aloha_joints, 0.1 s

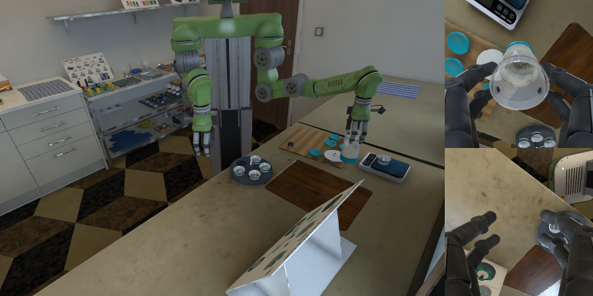R joints -12 15 95 8 108 162 -51, 550 -96 235, 0 0 -100, -99 16 0, 57, tips 18 -37 146, 18 36 147, -18 36 147, -18 -36 147. L joints 45 2 97 15 119 149 -119, 407 531 179, 0 1 -100, 98 -21 0, 55, tips 19 36 146, 18 -35 146, -18 -35 146, -18 36 146. Torso joints 743. Base. Camera 1375 -3 759, -84 -3 -54, -1 100 -5
[0.794, 0.031, 1.694, 0.261, 2.073, 2.593, -2.071, 0.43, 0.019, 0.036, 0.146, 0.018, -0.035, 0.146, -0.018, -0.035, 0.146, -0.018, 0.036, 0.146, -0.211, 0.263, 1.658, 0.133, 1.877, 2.829, -0.889, 0.45, 0.018, -0.037, 0.146, 0.018, 0.036, 0.147, -0.018, 0.036, 0.147, -0.018, -0.036, 0.147, 0.743, 0.000, 0.000, 0.000]

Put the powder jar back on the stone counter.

[0.678, -0.039, 1.689, 0.368, 1.999, 2.690, -2.060, 0.32, 0.019, 0.016, 0.142, 0.018, -0.004, 0.137, -0.018, -0.004, 0.137, -0.018, 0.005, 0.137, -0.212, 0.262, 1.662, 0.130, 1.876, 2.829, -0.892, 0.45, 0.018, -0.037, 0.146, 0.018, 0.036, 0.147, -0.018, 0.037, 0.147, -0.018, -0.036, 0.147, 0.743, 0.000, 0.000, 0.000]
